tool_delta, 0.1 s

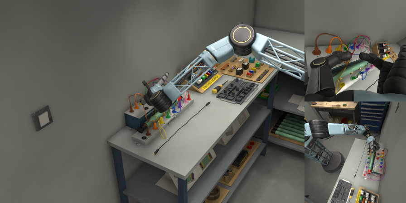R -66 899 1552, -18 35 92, 83 -44 33, 19, tips 0 -22 158, 30 125 157, 0 20 160, -30 123 158. Base. Camera 1099, -4 52 85, 100 7 0

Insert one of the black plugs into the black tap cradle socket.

R472538515510485478499t500500500i500500500m500500500r500502498 B500500500
